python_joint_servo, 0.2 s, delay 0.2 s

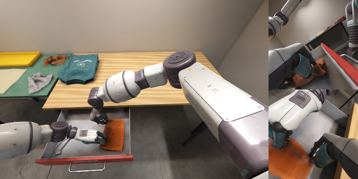R joints 94 0 -117 86 79 -54 -1, 510 200 761, 2 -48 -87, -3 87 -48, 0, tips 20 44 154, 33 64 153, 5 64 155. L joints 62 71 -98 110 -20 31 54, 372 196 764, 3 -48 -88, -4 88 -48, 2, tips 22 -45 153, 32 -68 155, 6 -67 155. Torso joints 525. Base. Head 0 49. Camera 159 1 1498, 66 0 -75, 0 -100 0
right.servo_j([1.646, 0.004, -2.047, 1.497, 1.374, -0.948, -0.020])
right.gripper.move(0.000)
right.move_thumb(0.020, 0.044, 0.154)
right.move_index(0.033, 0.064, 0.153)
right.move_middle(0.005, 0.064, 0.155)
left.servo_j([1.074, 1.242, -1.713, 1.925, -0.345, 0.545, 0.939])
left.gripper.move(0.002)
left.move_thumb(0.022, -0.045, 0.153)
left.move_index(0.032, -0.068, 0.155)
left.move_middle(0.006, -0.067, 0.155)
torso.move(0.525)
base.move(0.000, 0.000, 0.000)
head.move(0.000, 0.851)

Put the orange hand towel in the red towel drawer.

right.servo_j([1.543, -0.046, -1.982, 1.387, 1.317, -1.040, -0.062])
right.move_thumb(0.026, 0.084, 0.135)
right.move_index(0.029, 0.046, 0.144)
right.move_middle(0.007, 0.051, 0.147)
left.servo_j([0.994, 1.228, -1.666, 1.824, -0.254, 0.650, 0.816])
left.gripper.move(0.000)
left.move_thumb(0.026, -0.082, 0.136)
left.move_index(0.029, -0.042, 0.142)
left.move_middle(0.007, -0.052, 0.147)
